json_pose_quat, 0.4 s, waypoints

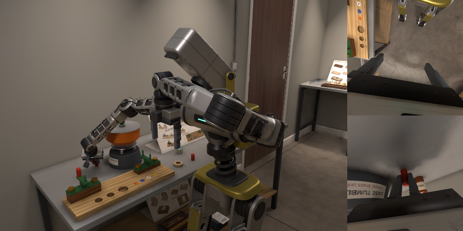R 242 -728 34, -35 -48 -80, 81 -59 0, 17. L 277 -38 391, 0 0 -100, 0 100 0, 110. Base. Camera 839 658 773, -62 -72 -31, -75 66 -3
{"right": {"position": [0.242, -0.728, 0.034], "rotation": [0.142, 0.847, 0.431, -0.279], "gripper": 0.017}, "left": {"position": [0.277, -0.038, 0.391], "rotation": [0.001, 0.001, -1.000, 0.001], "gripper": 0.110}, "base": [0.000, 0.000, 0.000]}

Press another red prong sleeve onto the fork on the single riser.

{"right": {"position": [0.258, -0.694, 0.104], "rotation": [0.144, 0.845, 0.434, -0.278], "gripper": 0.000}, "left": {"position": [0.276, -0.037, 0.391]}}
